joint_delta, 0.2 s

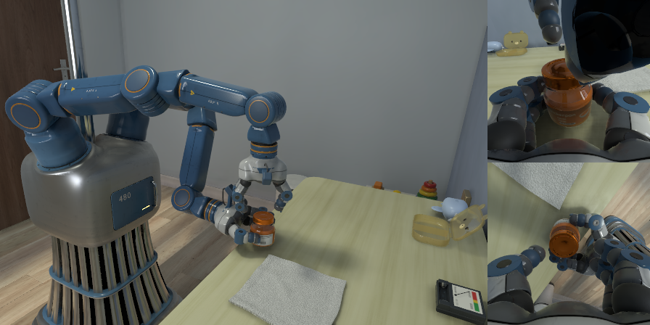R joints -22 82 -60 29 39 83 152, 658 -71 116, 0 0 -100, -89 -46 0, 61, tips 0 -43 116, 15 41 117, -15 41 117. L joints -10 85 12 84 13 -76 56, 656 -66 41, 99 -3 -10, -3 -100 0, 52, tips 0 38 115, 15 -36 117, -16 -37 117. Torso joints 95. Camera 942 -720 453, -43 84 -32, 88 47 3

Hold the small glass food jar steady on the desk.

R499499496502503500543501t500500500i500501500m500501500 L495510501503503486502485t500477491i501519494m501521494 T499
